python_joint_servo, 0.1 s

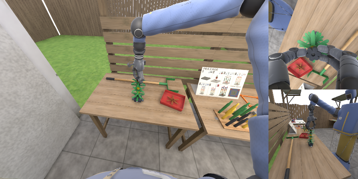R joints 119 21 -113 106 -71 22 154, 720 -20 254, 0 0 -100, 94 33 0, 30, tips 0 -29 159, 15 21 159, -15 26 160. Torso joints 628. Base. Head 1 43. Camera 140 -1 689, 73 2 -69, 2 -100 0
arm.servo_j([2.076, 0.365, -1.968, 1.854, -1.247, 0.391, 2.692])
arm.gripper.move(0.030)
arm.move_thumb(0.000, -0.029, 0.159)
arm.move_index(0.015, 0.021, 0.159)
arm.move_middle(-0.015, 0.026, 0.160)
torso.move(0.628)
base.move(0.000, 0.000, 0.000)
head.move(0.022, 0.750)

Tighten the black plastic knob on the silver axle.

arm.servo_j([2.081, 0.369, -1.975, 1.856, -1.242, 0.395, 2.750])
arm.gripper.move(0.015)
arm.move_thumb(0.000, -0.013, 0.150)
arm.move_index(0.015, 0.011, 0.155)
arm.move_middle(-0.015, 0.010, 0.154)
head.move(0.020, 0.751)
